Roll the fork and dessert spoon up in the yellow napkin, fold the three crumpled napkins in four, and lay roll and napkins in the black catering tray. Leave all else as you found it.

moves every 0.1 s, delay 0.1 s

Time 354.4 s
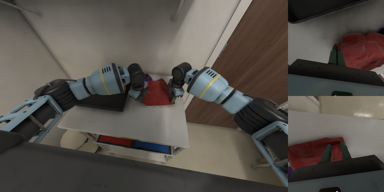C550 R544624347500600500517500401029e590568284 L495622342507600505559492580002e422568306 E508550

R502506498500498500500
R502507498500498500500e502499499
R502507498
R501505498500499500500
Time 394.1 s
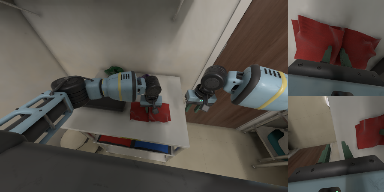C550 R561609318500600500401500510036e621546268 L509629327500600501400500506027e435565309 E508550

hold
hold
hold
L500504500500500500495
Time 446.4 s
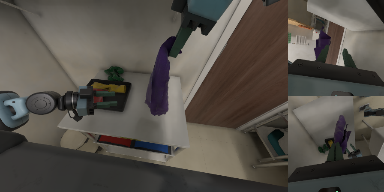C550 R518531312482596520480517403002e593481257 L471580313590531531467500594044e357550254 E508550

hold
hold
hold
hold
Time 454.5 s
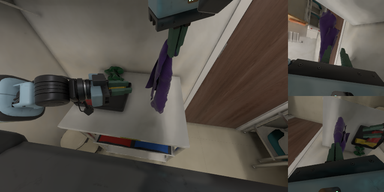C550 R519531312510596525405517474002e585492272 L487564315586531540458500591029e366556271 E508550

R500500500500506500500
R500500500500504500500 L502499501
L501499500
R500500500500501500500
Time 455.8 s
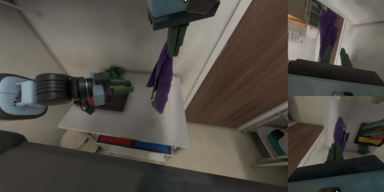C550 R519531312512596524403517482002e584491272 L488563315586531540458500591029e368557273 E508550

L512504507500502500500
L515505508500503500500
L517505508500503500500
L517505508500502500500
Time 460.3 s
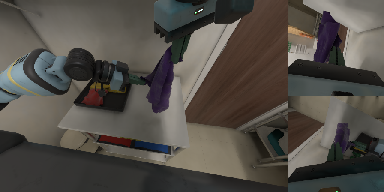C550 R522535311512597522414521454002e588495274 L499566324583552522475499597002e382553290 E508550

R505508499497488497500 L491495498498505510500
R505509499497488497500 L492495497498505510500
R505508500498488497500e505504500 L494495497498506509500
R505508499498488497500 L495495497498506509500
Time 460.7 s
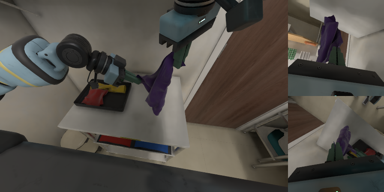C550 R524539311513597520425522438002e590498275 L496565323576564513484498599002e382547292 E508550

R505508499497488497500 L496496497499505510500
R505508499497489497500 L497496497501504511500
R505510499497489497500 L497496498502503512500
R504510499497489496500 L497495497503503512500
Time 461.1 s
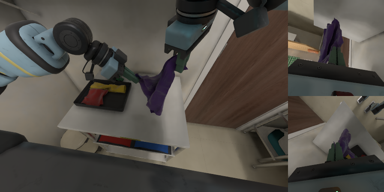C550 R527542310514597518438523425002e592500275 L494562321566575508491497600002e386542295 E508550

R504510499497489496500 L497496497504504512500
R504511499497489496500 L497496497504504512500
R505512499497489496500 L497496496503503512500
R505512499497489496500 L497496496503503511500e513482505
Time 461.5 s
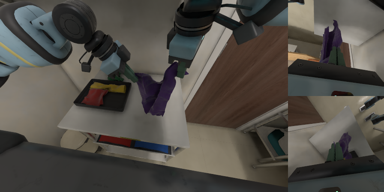C550 R529547310517597516453522415002e593503277 L492560320551585509498490600002e392536298 E508550

R505512499497489497500 L497496496503504511500
R504512499497489497500 L496495496503504512500
R504513499497489496500 L496496495503503512500
R504512500497489496500 L497495496504503511500
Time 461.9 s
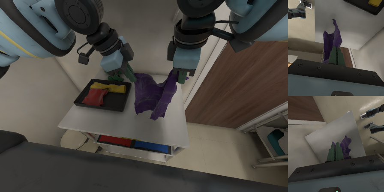C550 R531552310520597515469520407002e594507278 L491559318536593511505486599002e397530301 E508550

R504511500497490497500e501503501 L497495496503503510500
R503510499498491497500 L498496496503503509500
R502508499498493498500 L498498497502503507500
R501506500499495499500 L498498498501502505500
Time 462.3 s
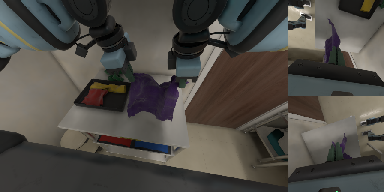C550 R532557310523596514484518403002e594509279 L490557316523596514512483598002e402524302 E508550

R501503500
hold
hold
hold
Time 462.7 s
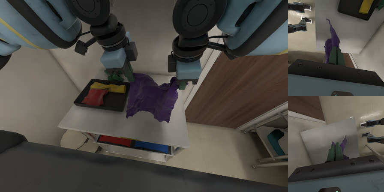C550 R532558309523596514487518402002e595510279 L489557316520597514513483598002e404523302 E508550

hold
hold
hold
hold
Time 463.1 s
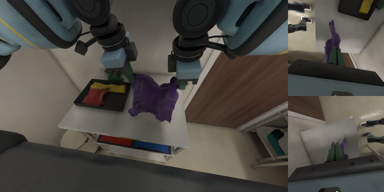C550 R532558309523596514486518402002e595510279 L489557316520597514513483598002e404523302 E508550

hold
hold
hold
hold
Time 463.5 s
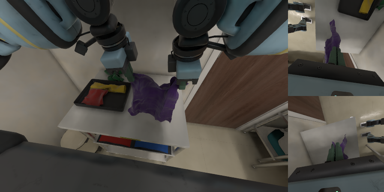C550 R532558309523596514486518403002e595510279 L489557316520597514513483598002e404523302 E508550

hold
hold
hold
hold
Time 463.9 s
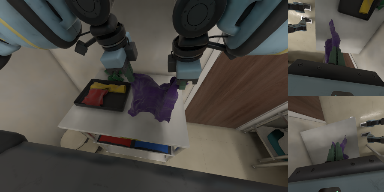C550 R532558309523596514486518403002e595510279 L489557316520597514513483598002e404523302 E508550

hold
hold
hold
hold
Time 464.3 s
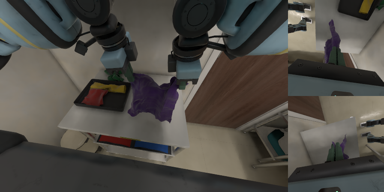C550 R532558309523596514486518403002e595510279 L489557316520597514513483598002e404523302 E508550

hold
hold
hold
hold
hold
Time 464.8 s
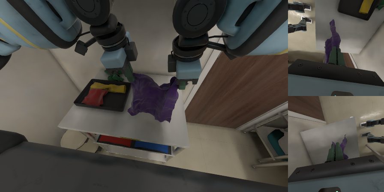C550 R532558309523596514486518403002e595510279 L489557316520597514513483598002e404523302 E508550

hold
hold
hold
hold
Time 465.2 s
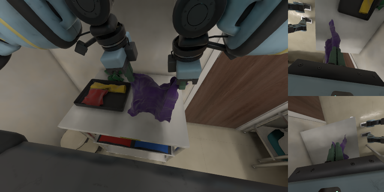C550 R532558309523596514486518403002e595510279 L489557316520597514513483598002e404523302 E508550

hold
hold
R501501501499500499500 L499501501501500501500
R503503502499500497500e497493498 L498503502
R505505502499500496500e494491498 L497505503500500502500
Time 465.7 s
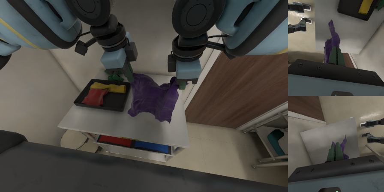C550 R533558310523596514486517402002e594510279 L489557316520597515513482598002e404523302 E508550

R506506502499500495500e494493499 L496507504500500502500
R508508503499500494500e494497501 L495509506500500503500
R508509504499500493500e495499502 L494509507500500503500
R507509504499500494500e494499502 L495508506501500503500
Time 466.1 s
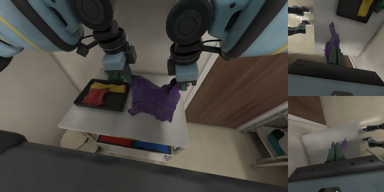C550 R535561311531594512487517402002e592507279 L487559318517597515514483598002e404523303 E508550

R507507504499501494500e493496501 L495507505
R505505503e495494499 L497506503500500502500
R503503502500500497500e496493498 L498504503
Re497496499
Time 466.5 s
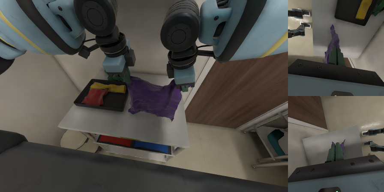C550 R538564312538592511488517402002e590505279 L485563320513598516514483597002e403525303 E508550

hold
hold
hold
hold
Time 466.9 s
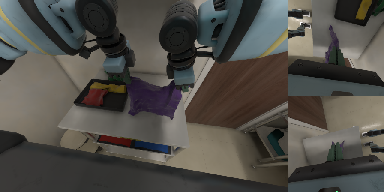C550 R538565313540591511488517402002e589504279 L485563321513598515514483597002e403525303 E508550

hold
hold
hold
hold
